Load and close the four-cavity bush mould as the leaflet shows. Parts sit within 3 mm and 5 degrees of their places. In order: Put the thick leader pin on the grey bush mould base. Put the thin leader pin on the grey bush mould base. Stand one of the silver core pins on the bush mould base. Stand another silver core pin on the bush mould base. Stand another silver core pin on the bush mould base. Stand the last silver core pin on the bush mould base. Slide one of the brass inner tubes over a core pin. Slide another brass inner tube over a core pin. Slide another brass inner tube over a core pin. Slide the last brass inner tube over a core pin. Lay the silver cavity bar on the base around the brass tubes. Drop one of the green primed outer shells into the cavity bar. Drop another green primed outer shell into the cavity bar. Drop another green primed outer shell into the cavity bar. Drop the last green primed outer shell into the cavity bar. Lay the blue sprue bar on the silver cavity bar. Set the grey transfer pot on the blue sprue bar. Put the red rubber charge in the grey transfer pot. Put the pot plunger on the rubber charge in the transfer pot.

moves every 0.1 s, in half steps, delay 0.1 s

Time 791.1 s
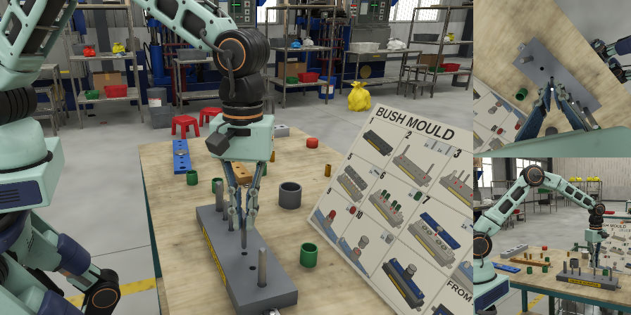C522 R501581377500600500402500521008e431472413

hold
R500500500
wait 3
R500510500502500499500
R502518499
R502522499502500499500
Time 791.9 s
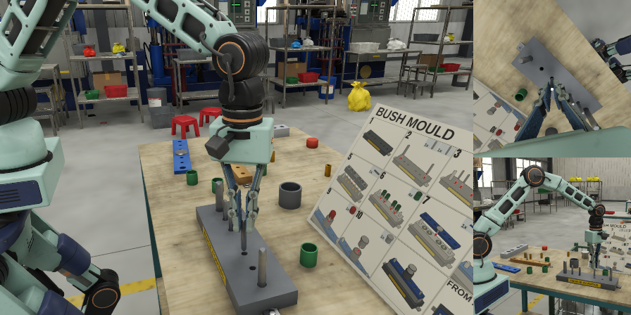C522 R501583377500600501402500521008e431473412

R500520500
R500520500
R500520500
R500516500
R500508500
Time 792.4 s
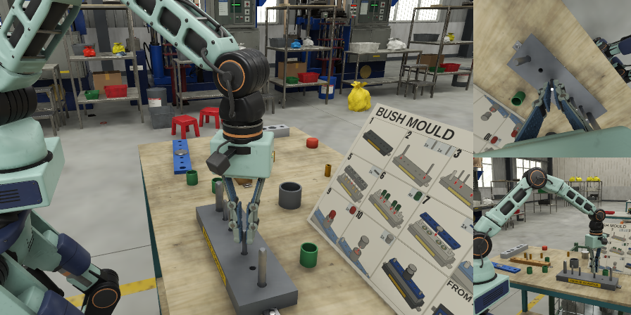C522 R501588377500600501402500521008e433474411

hold
hold
R500504500500500500511
hold
hold
hold
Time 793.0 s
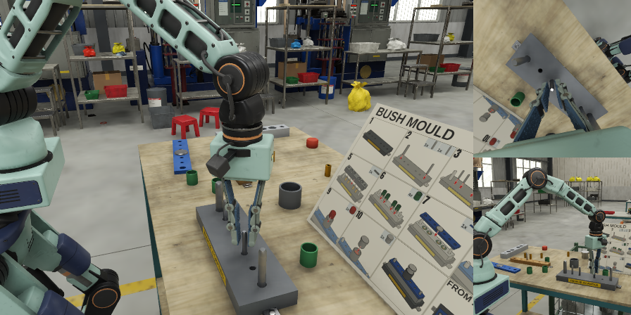C522 R501588377500600501402500521019e433475411

hold
hold
hold
hold
hold
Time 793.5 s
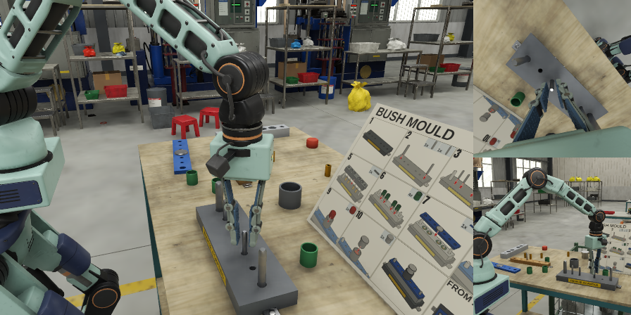C522 R501588377501600501402500521020e433475411

hold
hold
hold
hold
R500482500
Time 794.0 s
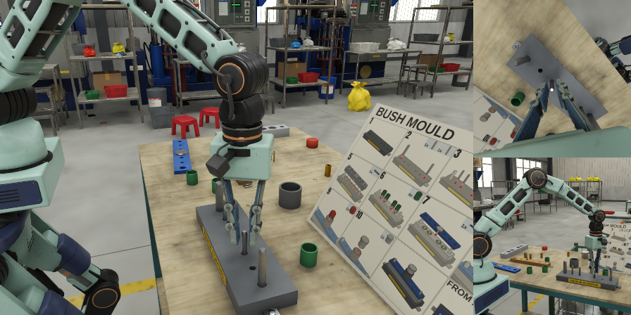C522 R501588377501600501402500521020e433475411

R500462500
R498442510
R498434525500500500510
R496442556e476470539
R494458586
